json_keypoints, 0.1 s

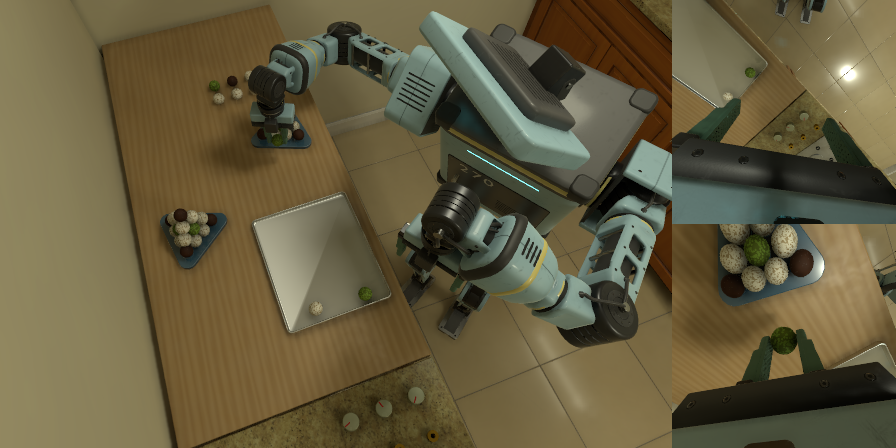R 260 -571 107, 0 0 -100, -55 84 0, 33. L 431 -4 325, 0 0 -100, 0 100 0, 110. Base. Camera 813 77 1151, -37 -29 -88, -62 79 -1
{"right": {"points": [259.4, -570.9, 226.6, 274.2, -592.6, 106.5, 245.3, -548.6, 106.6]}, "left": {"points": [431.6, -4.0, 445.1, 431.3, 61.4, 325.3, 431.4, -68.6, 324.9]}, "base": [0.0, 0.0, 0.000]}

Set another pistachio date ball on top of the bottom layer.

{"right": {"points": [222.2, -602.9, 227.6, 236.3, -624.7, 107.7, 207.3, -583.0, 107.4]}, "left": {"points": [431.4, -3.8, 445.7, 431.1, 61.6, 325.9, 431.3, -68.4, 325.5]}, "base": [0.1, -0.2, 0.000]}
